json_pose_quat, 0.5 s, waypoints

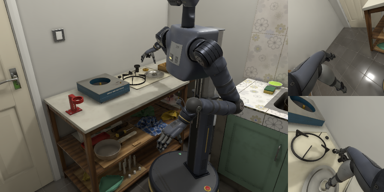R -2 -695 149, 3 -8 -100, 82 -56 7, 96, tips 15 -12 123, 23 106 124, 6 106 125, -10 40 66, -21 39 60. L 304 319 67, 0 0 -100, -100 0 0, 96, tips 15 12 123, 21 -106 124, 4 -106 125, -13 -107 122, -28 -104 102. Base. Camera 706 1047 729, -32 -84 -44, -93 36 -2
{"right": {"position": [-0.002, -0.695, 0.149], "rotation": [0.043, 0.884, 0.465, -0.005], "gripper": 0.096, "thumb": [0.015, -0.012, 0.123], "index": [0.023, 0.106, 0.124], "middle": [0.006, 0.106, 0.125], "ring": [-0.010, 0.040, 0.066], "little": [-0.021, 0.039, 0.060]}, "left": {"position": [0.304, 0.319, 0.067], "rotation": [0.000, -0.707, 0.707, 0.000], "gripper": 0.096, "thumb": [0.015, 0.012, 0.123], "index": [0.021, -0.106, 0.124], "middle": [0.004, -0.106, 0.125], "ring": [-0.013, -0.107, 0.122], "little": [-0.028, -0.104, 0.102]}, "base": [0.000, 0.000, 0.000]}

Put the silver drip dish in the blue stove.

{"right": {"position": [-0.068, -0.714, 0.152], "rotation": [0.011, 0.939, 0.343, 0.005], "little": [-0.021, 0.038, 0.060]}}
